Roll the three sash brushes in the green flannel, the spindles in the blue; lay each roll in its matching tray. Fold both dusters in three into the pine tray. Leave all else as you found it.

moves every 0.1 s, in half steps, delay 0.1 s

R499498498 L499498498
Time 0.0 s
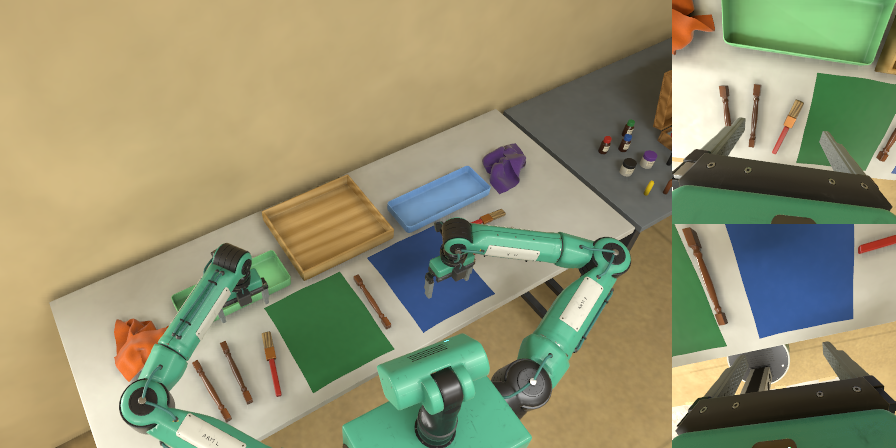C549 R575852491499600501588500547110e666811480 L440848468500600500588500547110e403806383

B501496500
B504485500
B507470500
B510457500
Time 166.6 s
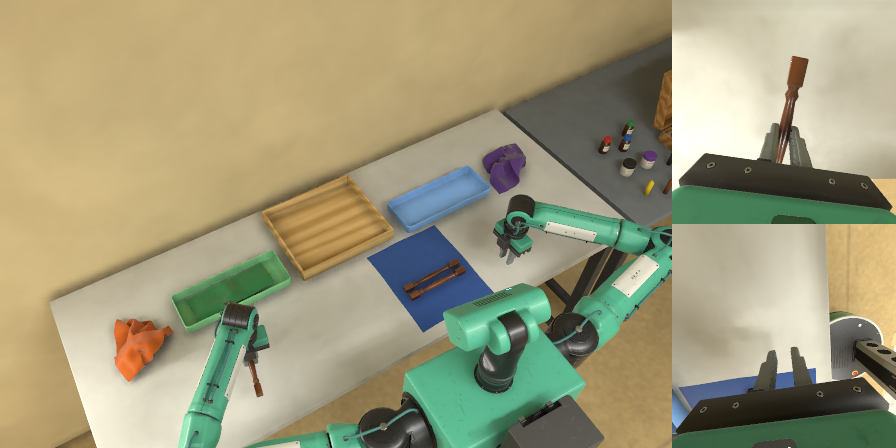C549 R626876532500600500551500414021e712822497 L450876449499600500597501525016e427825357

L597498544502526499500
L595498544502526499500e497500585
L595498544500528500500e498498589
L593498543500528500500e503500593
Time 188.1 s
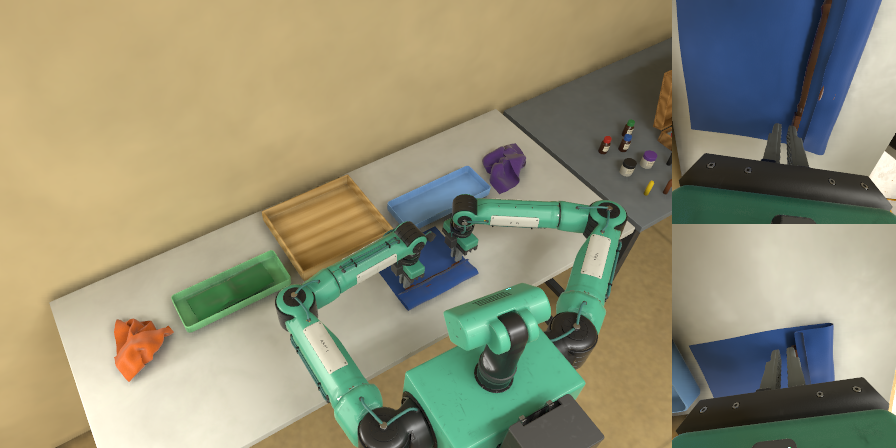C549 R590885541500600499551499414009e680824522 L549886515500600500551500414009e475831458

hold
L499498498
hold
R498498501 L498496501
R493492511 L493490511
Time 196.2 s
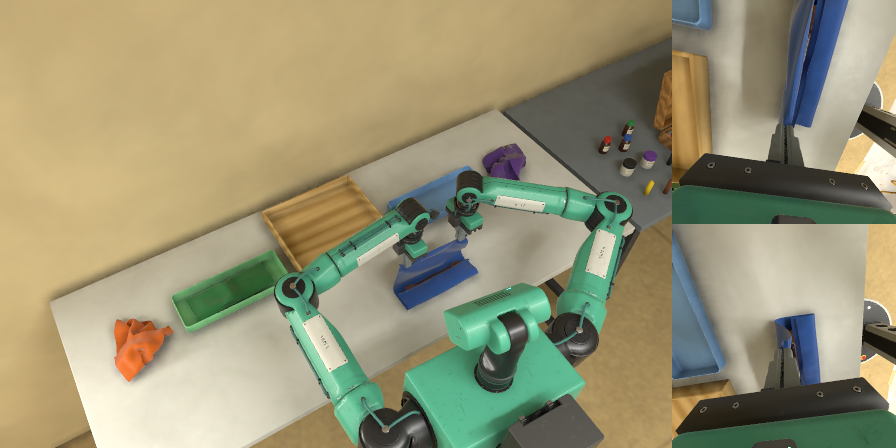C549 R591861539500600500551500414002e681815521 L550862514500600500551500414002e476819459

R519506465 L519504467
R520508463 L520506463
R520506463 L520506463
R518506463 L519506465
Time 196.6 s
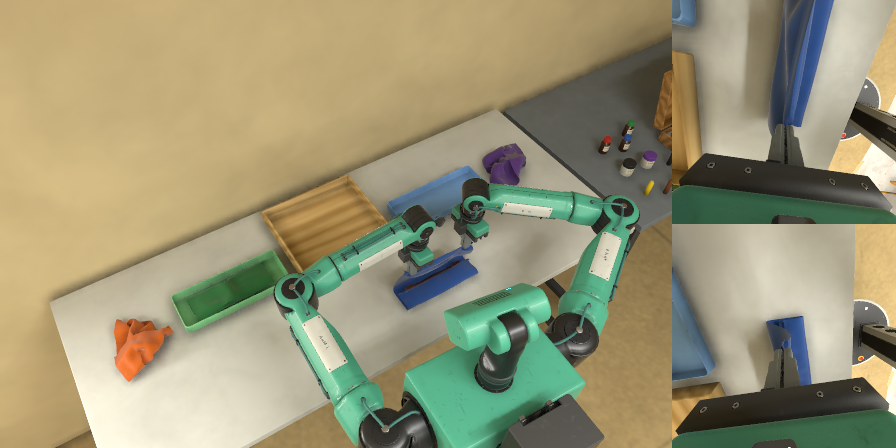C549 R595863532500600500551500414002e686816518 L555864507500600500551500414002e476820459

R518506463 L521506464
R521508464 L520510463
R521512464 L519514465
R517518468 L515518468
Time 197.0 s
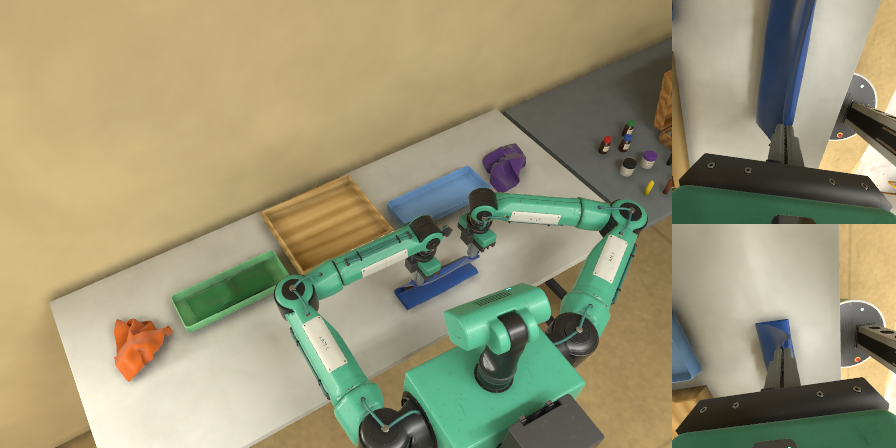C549 R600865525500600500551500414002e691818515 L559866500500600500551500414002e476822459

R514522471e514502490 L514522471
R513526473 L515526473
R513526473 L513528473
R513528475 L513528475
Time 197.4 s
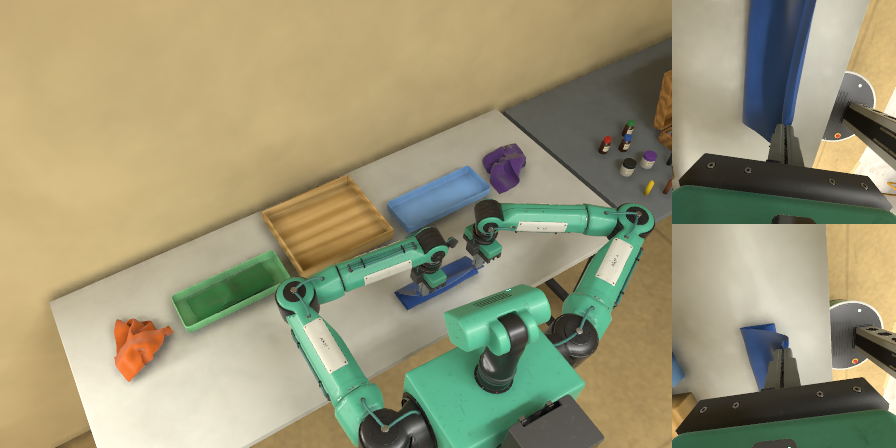C549 R603871519501600500551500414002e695819513 L562872494500600500551500414002e477825459

R513528473 L513530475
R511530476 L511532476
R510532478 L510534478
R509534481 L509534481e507514502
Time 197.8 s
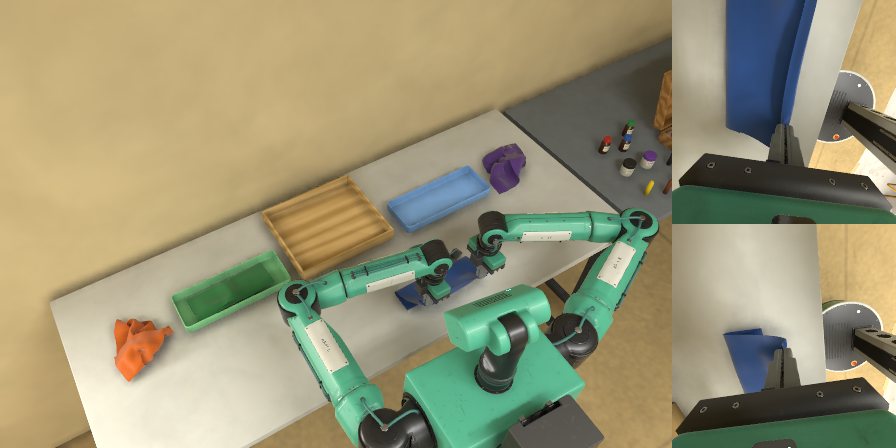C549 R605878515501600500551500414002e697822511 L565879490500600500551500414002e477830460

R507534483 L507534483
R507536488 L505536488
R503536491 L501538491
R501530496 L501530496
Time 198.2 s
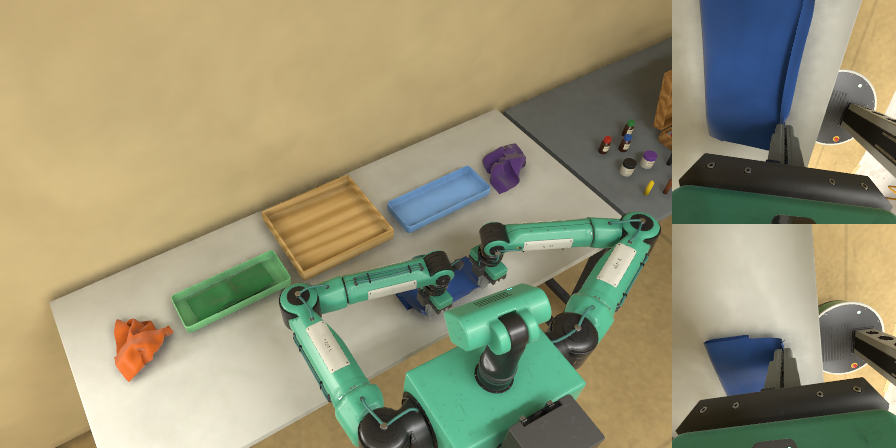C549 R607885512501600500551500414002e699824510 L566886488500600500551500414002e478833460

R499520498 L499520498
R499510498 L499510498
hold
hold
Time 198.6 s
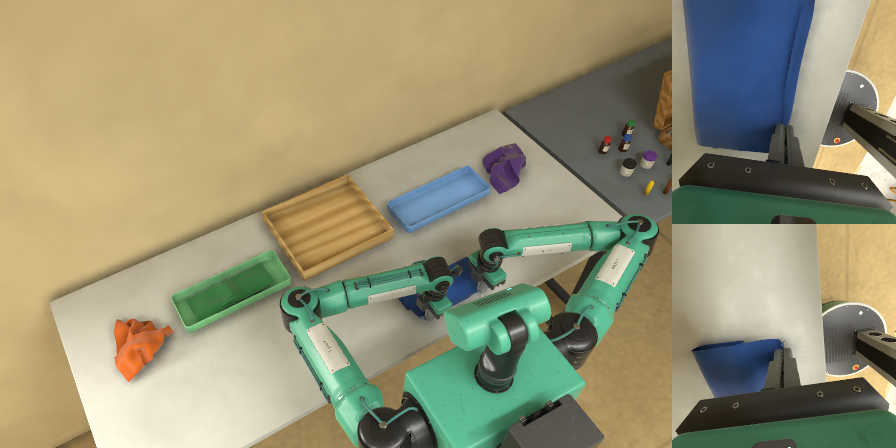C549 R607889512501600500551500414002e698825510 L566890488500600500551500414002e478835459

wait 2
R501496496 L501498496
R504496493499500502500 L502498493
R505498490 L503498491
R503498491 L503498491
